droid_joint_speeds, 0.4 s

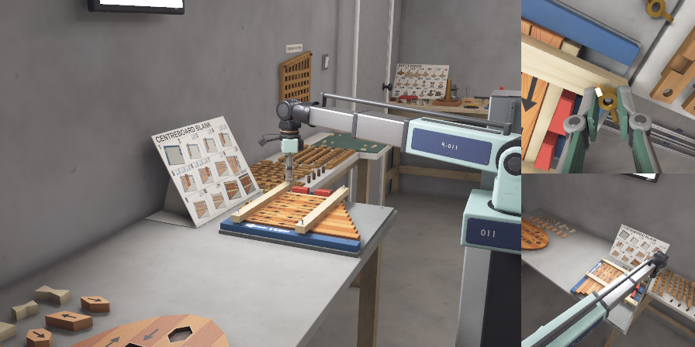R joints 107 93 149 149 0 -93 -44, -170 -723 942, 0 0 -100, -89 -46 0, 17. Torso joints 634. Base. Camera 1554 -31 1440, -88 -41 -26, -42 91 0

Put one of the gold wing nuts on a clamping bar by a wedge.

[0.00, 0.00, -0.001, -0.001, 0.00, 0.01, 1.99, 0.91, 0.000, 0.000, 0.000, 0.000]
